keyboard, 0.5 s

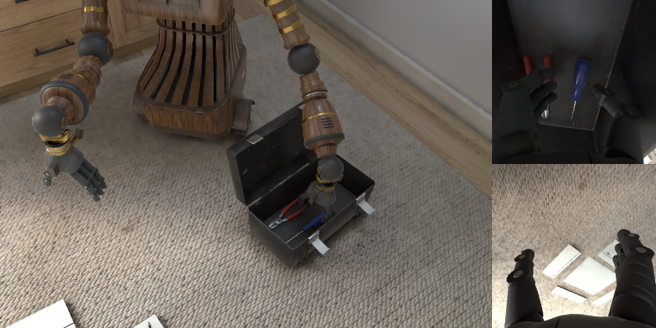R -446 1052 873, 0 100 0, 98 0 -20, 126, tips 0 -75 145, 23 74 147, 0 74 147, -23 74 147. L 253 1346 1016, -5 100 7, 66 9 -75, 57, tips 0 40 145, 23 -36 147, 0 -35 147, -23 -35 146. Camera 1416, 1 74 67, 100 -1 0

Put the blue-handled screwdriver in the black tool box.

L> a3 r100 w4 i5 j4 x2 thumb 0 -3 0
